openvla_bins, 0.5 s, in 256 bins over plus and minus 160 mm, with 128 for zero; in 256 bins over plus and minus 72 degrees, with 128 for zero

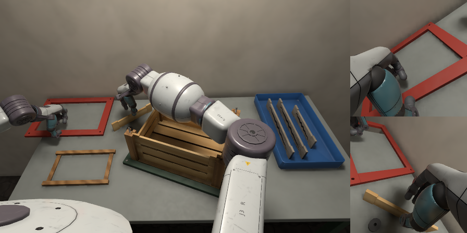R -204 -35 1018, 3 71 71, -62 -54 57, 35, tips 22 30 154, 30 86 154, 5 86 155. L -507 54 1000, 4 71 71, -1 71 -71, 26, tips 24 -26 134, 25 -91 135, 8 -54 93. Base. Camera 764, -3 -71 -71

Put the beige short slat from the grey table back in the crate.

130 143 143 128 127 127 49 128 134 128 128 123 128 128 123 128 128 128 128 128 128 128 56 128 128 128 128 128 128 128 128 128 128 128 128
